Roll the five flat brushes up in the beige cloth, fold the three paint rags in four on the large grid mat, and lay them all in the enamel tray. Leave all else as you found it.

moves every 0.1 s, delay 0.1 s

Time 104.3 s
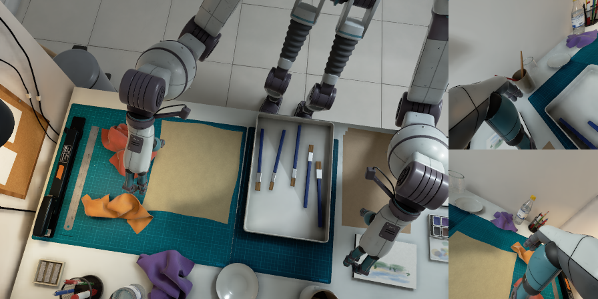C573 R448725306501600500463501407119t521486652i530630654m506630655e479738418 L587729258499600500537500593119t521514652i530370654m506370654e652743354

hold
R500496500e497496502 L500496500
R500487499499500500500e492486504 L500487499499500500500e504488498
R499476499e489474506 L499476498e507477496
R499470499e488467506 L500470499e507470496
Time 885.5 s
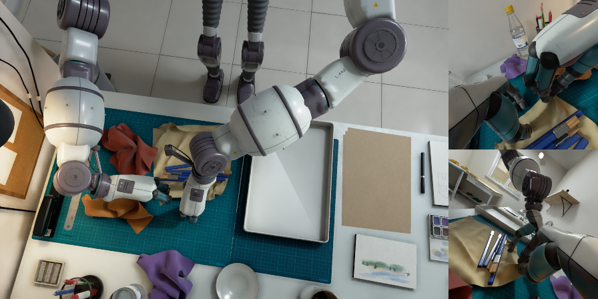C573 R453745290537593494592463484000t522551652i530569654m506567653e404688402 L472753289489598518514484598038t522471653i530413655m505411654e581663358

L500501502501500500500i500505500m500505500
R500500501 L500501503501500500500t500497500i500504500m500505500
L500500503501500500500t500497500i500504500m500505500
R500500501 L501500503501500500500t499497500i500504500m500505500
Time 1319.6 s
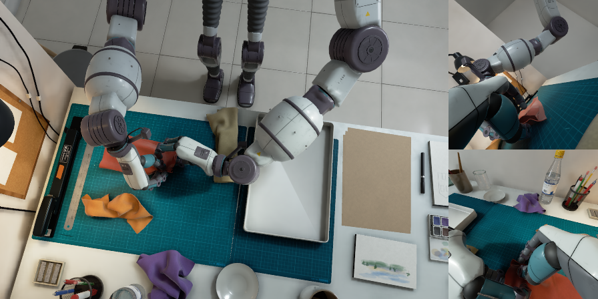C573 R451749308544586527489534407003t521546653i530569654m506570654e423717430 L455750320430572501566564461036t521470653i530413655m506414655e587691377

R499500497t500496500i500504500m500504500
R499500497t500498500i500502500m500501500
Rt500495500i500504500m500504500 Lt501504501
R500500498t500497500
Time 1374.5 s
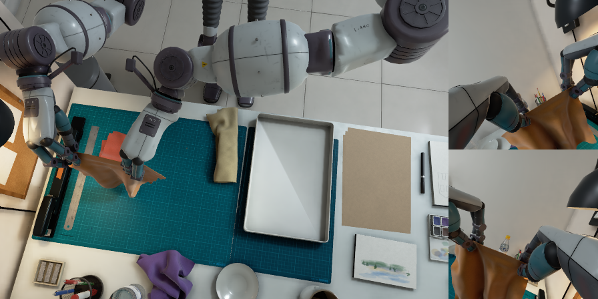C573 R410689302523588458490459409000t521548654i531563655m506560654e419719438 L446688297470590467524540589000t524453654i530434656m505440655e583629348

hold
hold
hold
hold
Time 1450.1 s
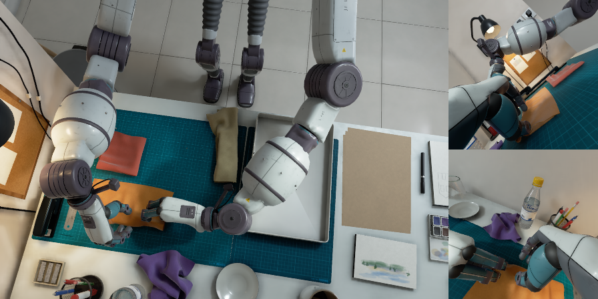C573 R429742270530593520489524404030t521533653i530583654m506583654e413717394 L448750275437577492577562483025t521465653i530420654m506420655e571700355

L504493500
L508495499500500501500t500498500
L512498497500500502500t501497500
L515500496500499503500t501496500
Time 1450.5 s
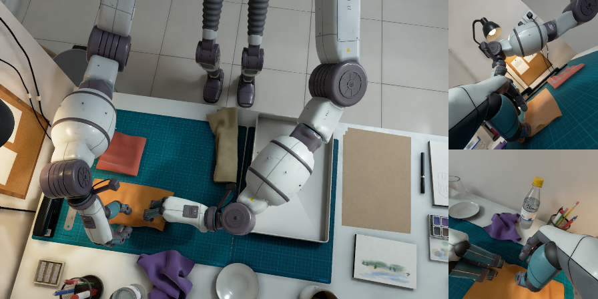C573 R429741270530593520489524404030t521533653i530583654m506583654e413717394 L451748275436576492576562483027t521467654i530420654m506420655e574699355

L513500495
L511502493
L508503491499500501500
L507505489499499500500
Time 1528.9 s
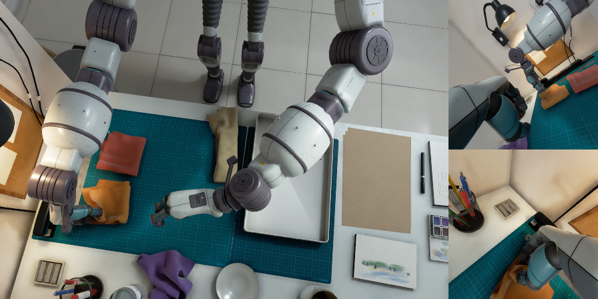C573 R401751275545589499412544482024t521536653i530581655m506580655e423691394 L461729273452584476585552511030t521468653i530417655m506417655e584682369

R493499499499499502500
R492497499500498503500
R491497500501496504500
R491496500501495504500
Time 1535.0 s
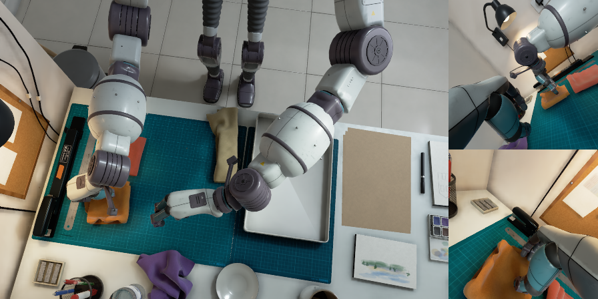C573 R404755291505600500400505496050t521523653i530593655m506593655e430706408 L461729273452584476585552511030t521468653i530417655m506417655e584682369

R502500501500502501500
R502501502500503501500
R503500502500503500500
R503500502500502500500
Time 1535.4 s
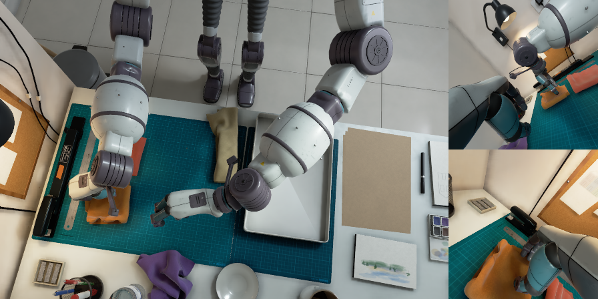C573 R404754291504600500400504500050t521523653i530593655m506593655e432706407 L461729273452584476585552511030t521468653i530417655m506417655e584682369

R503500501500502500500
R503500501500502500500
R503500501501503500500
R503500502
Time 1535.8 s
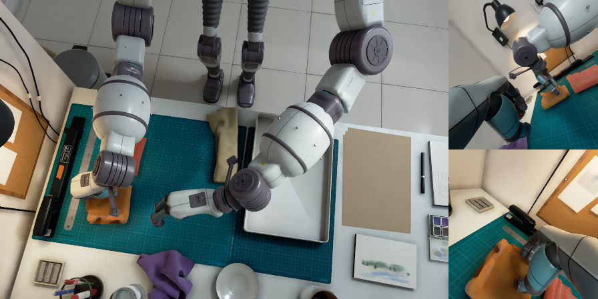C573 R406754292504600499400504503050t521523653i530593655m506593655e433706407 L461729273452584476585552511030t521468653i530417655m506417655e584682369

R503500502500502500500
R502500502500502500500
R501500501500502500500
hold
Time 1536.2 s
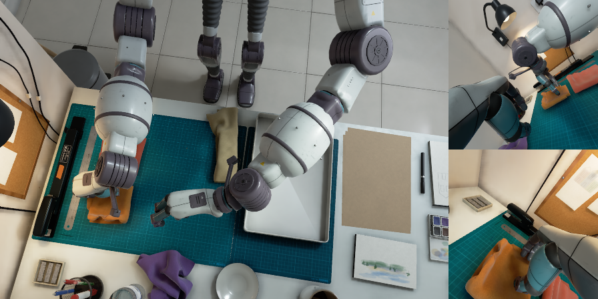C573 R407754293504600500400504506050t521523653i530593655m506593655e434706407 L461729273452584476585552511030t521468653i530417655m506417655e584682369

hold
R500500500
R500499500
R500496500
R500492500
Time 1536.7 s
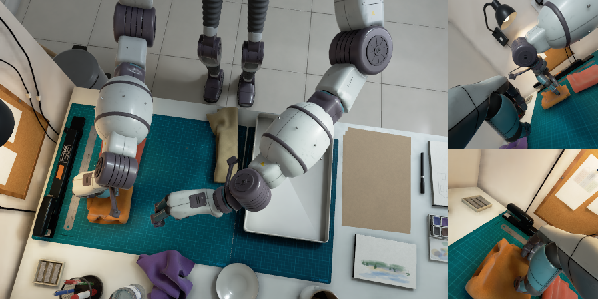C573 R407754293504600500400504507050t521523653i530593655m506593655e434706407 L461729273452584476585552511030t521468653i530417655m506417655e584682369

R500490500
R500490500
R500490500500500501500
R500489499500499501500
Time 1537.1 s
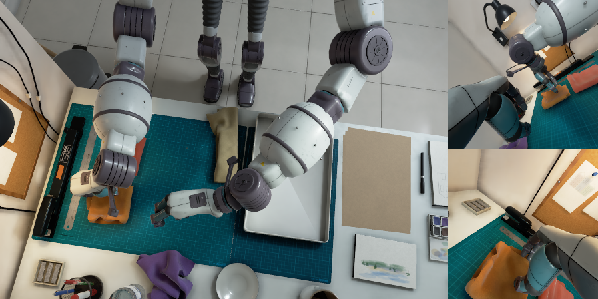C573 R407750293504600500400504507050t521523653i530593655m506593655e434706406 L461729273452584476585552511030t521468653i530417655m506417655e584682369

R502488498500493502500
R504485496500486504500
R506484496499482505500
R506484496499482505500e484505512
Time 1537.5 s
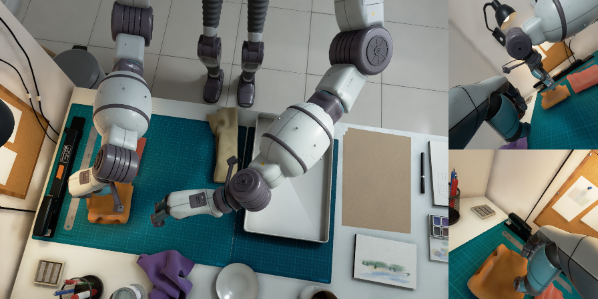C573 R408745292500600500400499493050t521523653i530593655m506593655e432707408 L461729273452584476585552511030t521468653i530417655m506417655e584682369

R506484496499482504500
R505483495499482504500
R505484495499482504500
R506485495498482504500t500501500i500499500m500499500
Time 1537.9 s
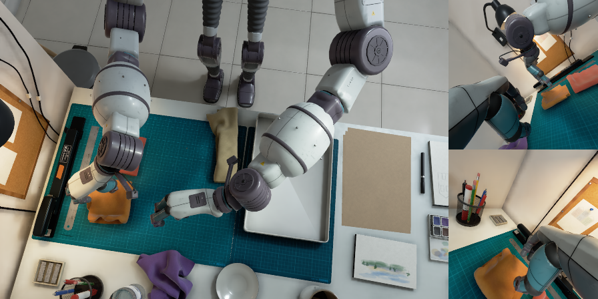C573 R409739290494600498404493471050t521523653i530593655m506593655e426708412 L461729273452584476585552511030t521468653i530417655m506417655e584682369

R505489494497482502500
R505493492495482500500t500502500i500498500m500498500
R504496491494482499500t500503500i500498500
R505496492493482499500t501507499i500496499m500498499e481502517
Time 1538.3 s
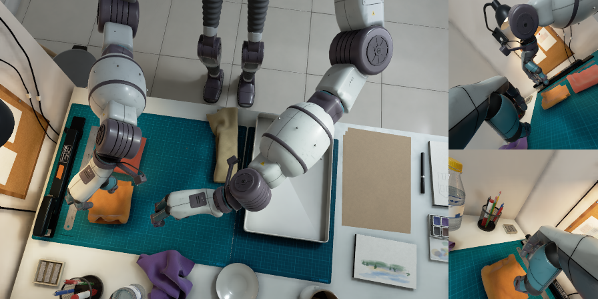C573 R412734287491599491417488445047t521524653i530591655m506592655e420709417 L461729273452584476585552511030t521468653i530417655m506417655e584682369

R505496492493482499500t500502500i500498500m500498500e479501516
R505495491493482499500t500502500i500498500m500498500
R505497492494482499500t500499500i500500501m500499500
R504496491494482499500i500499500
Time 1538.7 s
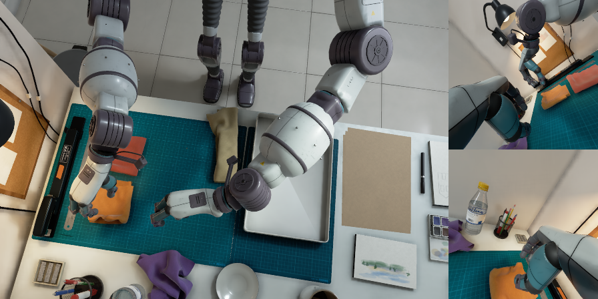C573 R414732283495598481434482427041t522528653i530589655m506590654e412710423 L461729273452584476585551511030t521468653i530417655m506417655e584682369

R504496491493482499500t500505499i500496499m500498499
R504497491493482498500t500501500i500497499m500497500
R504497491494481498500m500500501
R503496491494483499500t500503500i500497500m500499500
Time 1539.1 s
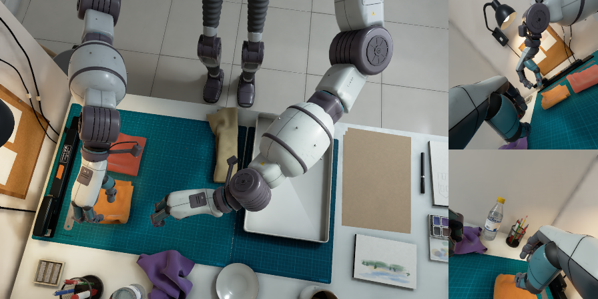C573 R417731279501596473452477416036t522530652i530586654m506588654e405709427 L461729273452584476585552511030t521468653i530417655m506417655e584682369

R501497494496489499500t500501501i500500501m500498500
Rt500502500i500500501
R500500499t500507499i500496499m500496499
Rt500499500i500501500m500499500
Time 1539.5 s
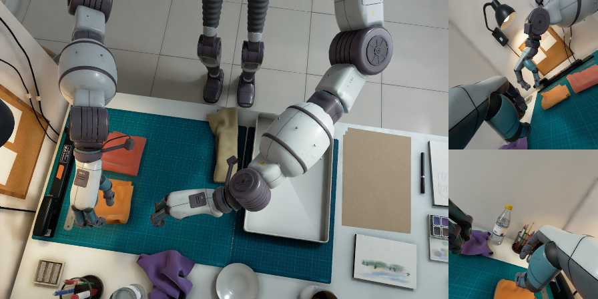C573 R418729276506595469466472410034t522531653i530585655m506586654e399706428 L460729273452584476585551511030t521468653i530417655m506417655e584682369

Ri500501500m500501500
L499499500500500501500
L498496499499499503500
L496492499498498505500e501503503
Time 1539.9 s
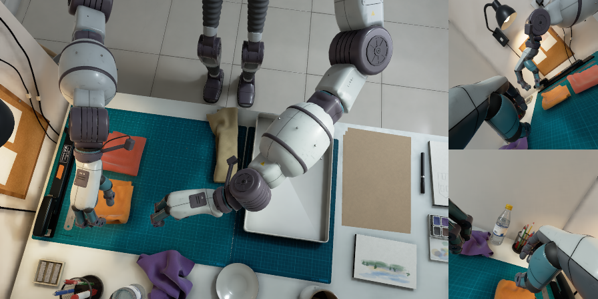C573 R418729276506595469466472410034t522531653i530585655m506586654e399706428 L460729273451584476584552511030t521468653i530417655m506417655e584682369

L495487498498497507500e503504504
L494482496497495510500e503507506
L495480495496494512500e503511509
L497476492495492514500e504513511
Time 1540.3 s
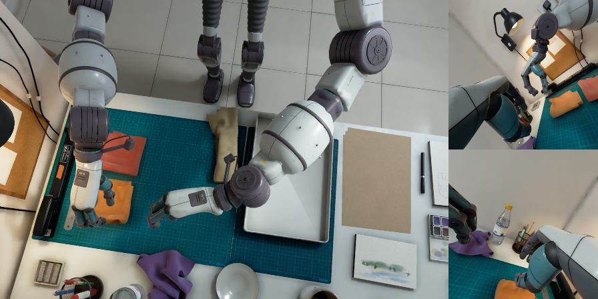C573 R418730276507595469466473410035t522530653i530585655m506586654e399706428 L458723271444577470577562514030t521468653i530417655m506417655e584684371

L501474490496489515500e504514513
L505475488497486515500e504517515
L511475486497484514500e505518517
L517479485498483513500e505520518
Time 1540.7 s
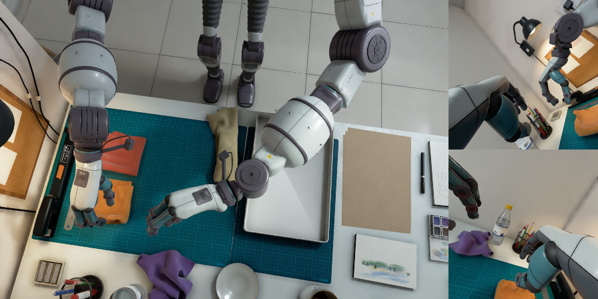C573 R418729276507595469466472410035t522530653i530585655m506586654e399706428 L458713267436565459563575520030t521468653i530417655m506417655e587689375

L524485485500481511500e505521520
L529490485503480510500e505521522
L533496486505480508500
L536505490508481505500
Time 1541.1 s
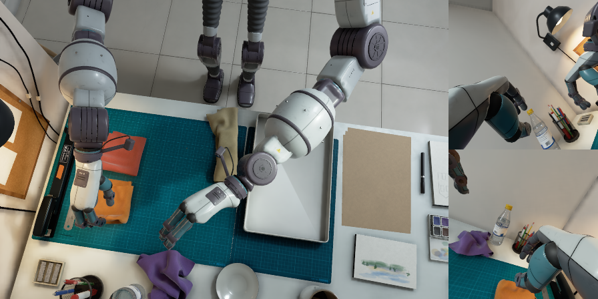C573 R418729276507595469466472410035t522530653i530585655m506586654e399706428 L467705260439555443543583535030t521468653i530417655m506417655e590695382

L536512495510483502500e506519523
L535516500512485501500e505518524
L532523506514488499500e504519524
L529524510514490498500e504517523
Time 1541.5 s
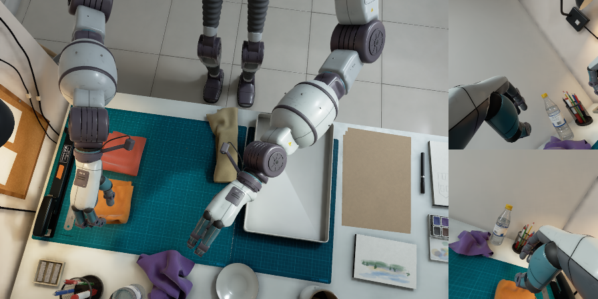C573 R418729276507595469466473410035t522530653i530585655m506586654e399706428 L484710258451563439527577558030t521468653i530417655m506417655e593702390

L525525515515494497500e505515521
L520523518514497497500e505512519
L516522521513499497500e505510518
L513520522512500497500e504509516
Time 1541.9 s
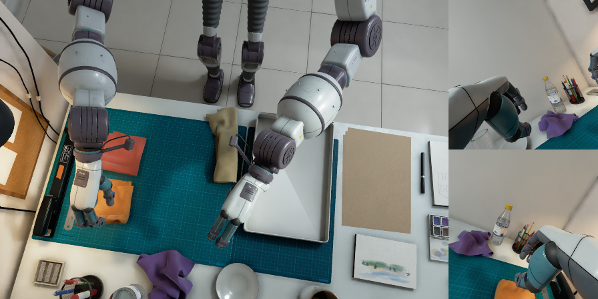C573 R418729276507595469466473410035t522530653i530585655m506586654e399706428 L494721264458576450525562574030t521468653i530417655m506417655e595708399

L510516521511502497500e504507513
L508513518509503497500e504505510
L505510515507502498500e503504508
L503506511505502499500e502502505
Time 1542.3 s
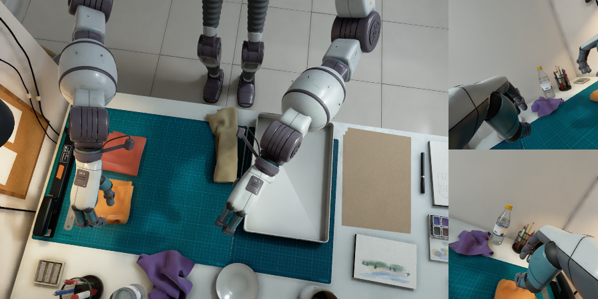C573 R418729276507595469466473410035t522530653i530585655m506586654e399706428 L498728273460584462529551581030t521468653i530417655m506417655e597711405

L502505508e502501503
L501501503502501500500e501500501
hold
R500500500
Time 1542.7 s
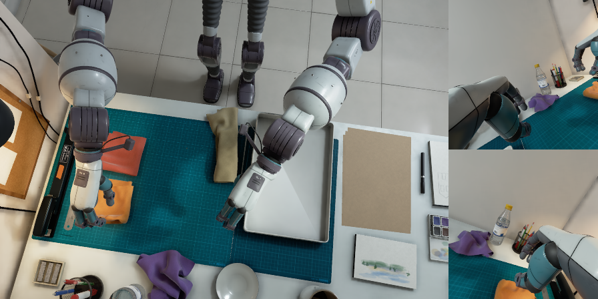C573 R418729276507595469466473410035t522530653i530585655m506586654e399706428 L499729276460585467531547583030t521468653i530417655m506417655e598712407

hold
Rt500501500
R506500494501497500500t500502500i500499500
R514501487503493501500t500500501
R519501483504491501500t500501500
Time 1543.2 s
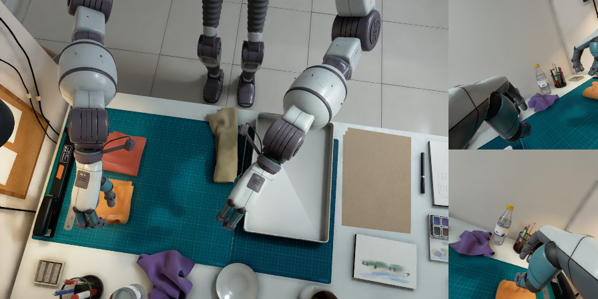C573 R419729275507595470469473409033t522531653i530585655m506586654e399706428 L499729276460585467531547583030t521468653i530417655m506417655e597712406

R521502482504491501500t500504499i500497499m500498500
R521502482504491501500t500501500i500499500
R520501482504491502500t500502500i500499500m501500500
R519501483504491502500t500498500i500501500m500500501
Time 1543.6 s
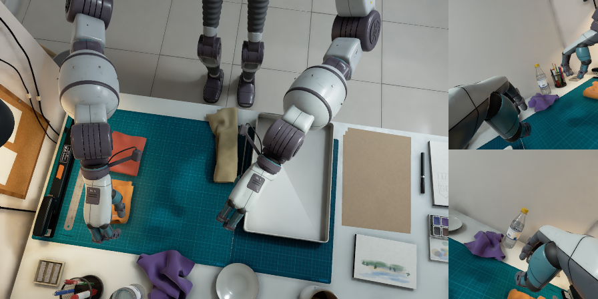C573 R428731268509597477482479404030t522533653i530583654m506585654e402701418 L499729276460585467531547583030t521468653i530417655m506417655e597712406

R520502483504491501500t500501500m500500501
R521505480504491501500t500505499i500497500m500498500
R522507477504492502500t500509498i500495499m500497498
R523509476503492503500t500499500i500500501m500499499
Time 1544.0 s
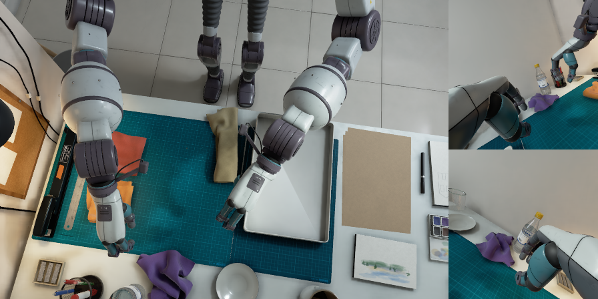C573 R436732260509598484495484401027t522536653i530582654m506584655e406695408 L499729276460585467531547583030t521468653i530417655m506417655e597712406

R524510476503492503500
R523510476504492503500i500503501m500501501
R523509476504492503500m500500501
R523510476504492503500
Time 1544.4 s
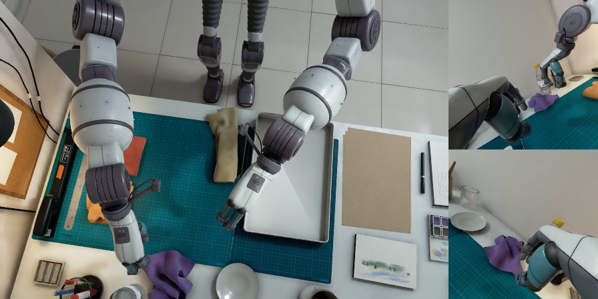C573 R446736251506599491507490401029t522534653i530583655m506584654e415688395 L499729276460585467531547583030t521468653i530417655m506417655e597712406

R523511477503493504500
R516506484502495503500
hold
R499500500
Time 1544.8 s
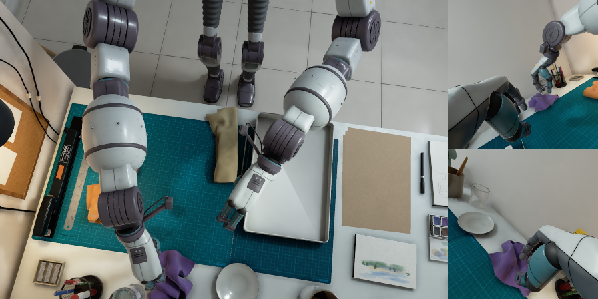C573 R454740243503600496516495401029t522533653i530583655m506583655e427679383 L499729276460585467531547583030t521468653i530417655m506417655e597712407

hold
hold
hold
hold
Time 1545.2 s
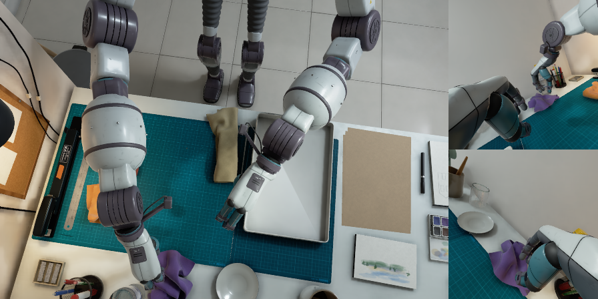C573 R453740243503600495516495401029t522533653i530583655m506583655e427678383 L499729276460585467531547583030t521468653i530417655m506417655e597712406

R501500499
hold
hold
hold
R500507498501499500500t500499501i500501500m500501500
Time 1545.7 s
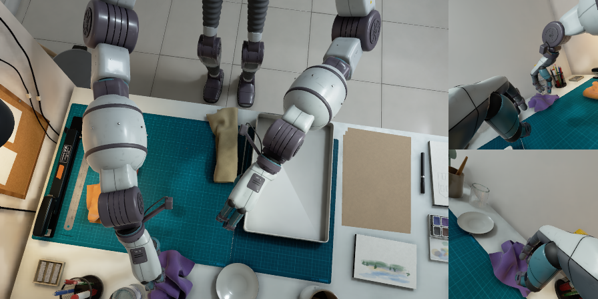C573 R454740243503600495516495401029t522533653i530583655m506583655e428678383 L499729276460585467531547583030t521468653i530417655m506417655e597712406

R501514497502499501500t500498501i500502500
R502518496502499501500t500498500
R502518496502499501500
R500517496502498502500m500501500
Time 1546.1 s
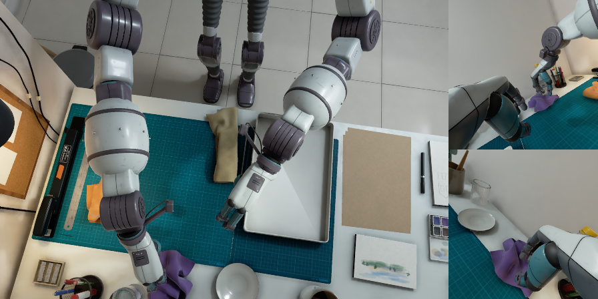C573 R454745242502600497517497402032t521532654i530584655m506584655e431676380 L499729276460585467531547583030t521468653i530417655m506417655e597712406

R501515497502498502500
R501513499
R501509499
R499507499
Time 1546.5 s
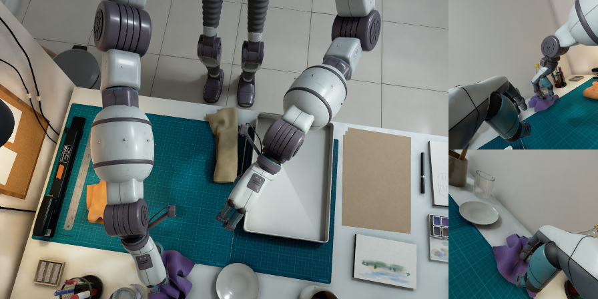C573 R455751241500600500520500402033t521531653i530585655m506585655e438671376 L499729276460585467531547583030t521468653i530417655m506417655e597712406

R499507500
R500507500
R501507500
R501504500
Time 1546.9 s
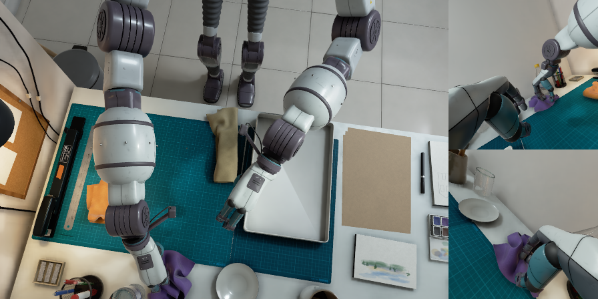C573 R454754241500600500520500402033t521531653i530585655m506585655e440670375 L499729276460585467531547583030t521468653i530417655m506417655e597712406

hold
R499501500
Ri500499500m500499500
Rt500501500
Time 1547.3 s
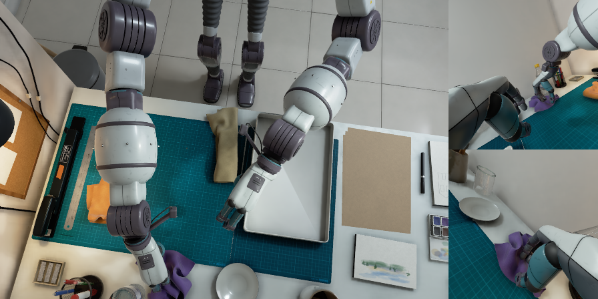C573 R455755241500600500520500402033t521531653i530585655m506585655e441670375 L499729276460585467531547583030t521468653i530417655m506417655e597712406

hold
Ri500499500
R499500501t500505499i500496499m500498499
Rt501509498i500493498m500496499
Rt501510498i500493498m500496499
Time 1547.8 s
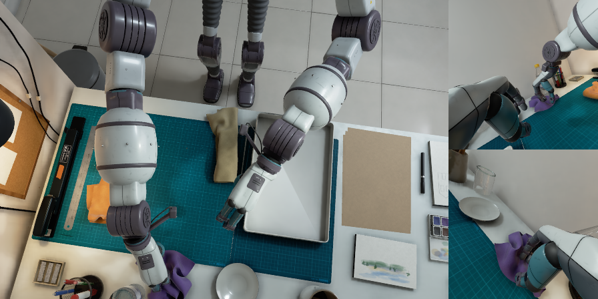C573 R455755241500600500520500402030t522532653i530583655m506584655e441670375 L499729276460585467531547583030t521468653i530417655m506417655e597712406

hold
Rt500506499i500496499m500498499
Rt500503500i500498500m500498500
R500500501t500504500i500497500m500497500
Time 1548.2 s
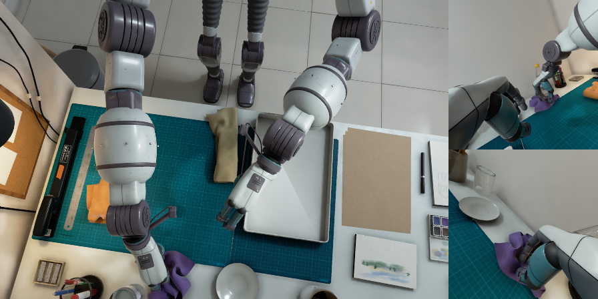C573 R454755241500600500520500402015t523542651i530576653m506580653e440670375 L499729276460585467531547583030t521468653i530417655m506417655e597712406

Rt500502500
Rt500502500i500497500m500497500
R500500501t499500500i500499500
Rt499499500
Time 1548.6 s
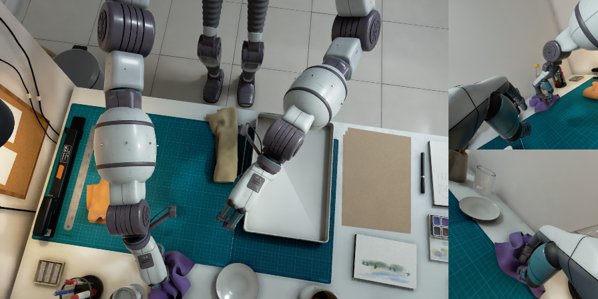C573 R454755241500600500520500402009t523545651i530573653m506577653e440671375 L499729276460585467531547583030t521468653i530417655m506417655e597712406

Rt499498501i500501501
R500500501t499496501
Rt500500501i500499500m500499500
Rt500501500
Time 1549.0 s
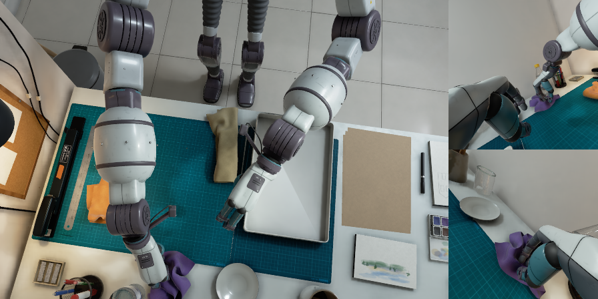C573 R454755242500600500520500402010t522544652i530573654m506576653e439672376 L499729276460585467531547583030t521468653i530417655m506417655e597712406

Rt500501500i500499500
Rt500499501i500501501
Rt500498501m500500501
hold
Rm500499500
Ri500499500m500499500
R500500501
Rt500499500
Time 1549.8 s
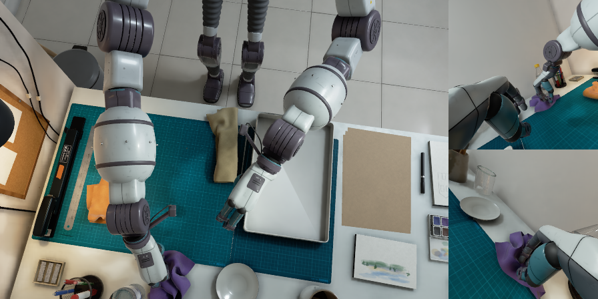C573 R454755242500600500520500402011t522543653i529573654m506574654e439672376 L499729276460585467531547583030t521468653i530417655m506417655e597712406

hold
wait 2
Ri500501500
R500500501
Ri500502500
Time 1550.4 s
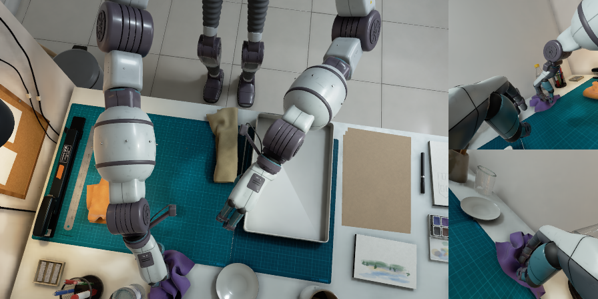C573 R454755242500600500520500402011t522542653i529573654m506574654e438672377 L499729276460585467531547583030t521468653i530417655m506417655e597712406

R499500501
R499500501
hold
Rt500505499i500497499m500498499
